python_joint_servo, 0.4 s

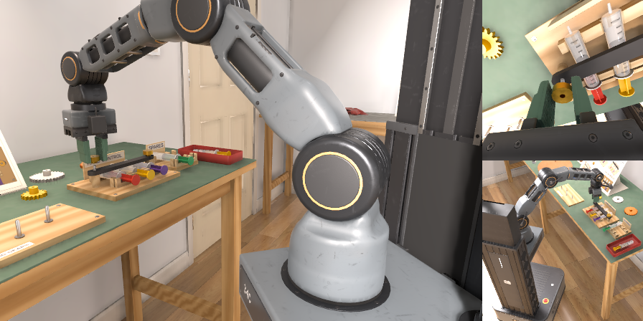R joints 47 38 72 0 70 -166, 434 -405 85, 0 0 -100, -88 -48 0, 25. Torso joints 368. Base. Camera 325 390 259, -28 -93 -24, -96 28 1
arm.servo_j([0.825, 0.669, 1.255, 0.001, 1.216, -2.893])
arm.gripper.move(0.025)
torso.move(0.368)
base.move(0.000, 0.000, 0.000)

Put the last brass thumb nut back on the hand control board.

arm.servo_j([0.824, 0.677, 1.271, 0.002, 1.193, -2.891])
arm.gripper.move(0.016)
